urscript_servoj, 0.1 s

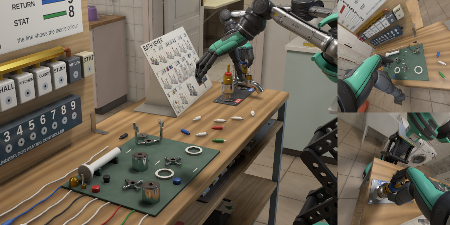R joints 100 32 -105 58 127 -107 -131, 506 -220 116, 0 -1 -100, -93 37 0, 30, tips 15 25 124, 23 70 125, 7 69 124, -10 40 63, -21 39 57. L joints 100 122 -68 130 83 -81 36, 312 494 273, 1 0 -100, -88 -47 -1, 96, tips 15 12 123, 21 -106 124, 4 -106 125, -13 -107 122, -28 -104 102. Torso joints 269. Base. Camera -166 1637 648, 46 -81 -36, -87 -49 0
servoj([1.7513, 0.5614, -1.8302, 1.0150, 2.2122, -1.8745, -2.2821]) # right
rq_move(176) # right
set_thumb([0.015, 0.025, 0.124]) # right
set_index([0.023, 0.070, 0.125]) # right
set_middle([0.007, 0.069, 0.124]) # right
set_ring([-0.010, 0.040, 0.063]) # right
set_little([-0.021, 0.039, 0.057]) # right
servoj([1.7462, 2.1213, -1.1807, 2.2611, 1.4482, -1.4168, 0.6343]) # left
rq_move(0) # left
set_thumb([0.015, 0.012, 0.123]) # left
set_index([0.021, -0.106, 0.124]) # left
set_middle([0.004, -0.106, 0.125]) # left
set_ring([-0.013, -0.107, 0.122]) # left
set_little([-0.028, -0.104, 0.102]) # left
set_torso([0.269])
set_base([0.000, 0.000, 0.0000])

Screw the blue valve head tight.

servoj([1.7687, 0.6952, -1.8289, 1.1395, 2.3054, -1.6826, -1.9550]) # right
rq_move(222) # right
set_thumb([0.016, 0.037, 0.121]) # right
set_index([0.023, 0.064, 0.124]) # right
set_middle([0.006, 0.065, 0.123]) # right
set_ring([-0.010, 0.040, 0.060]) # right
set_little([-0.020, 0.039, 0.055]) # right
servoj([1.7495, 2.1239, -1.1745, 2.2638, 1.4527, -1.4219, 0.6335]) # left
set_torso([0.268])
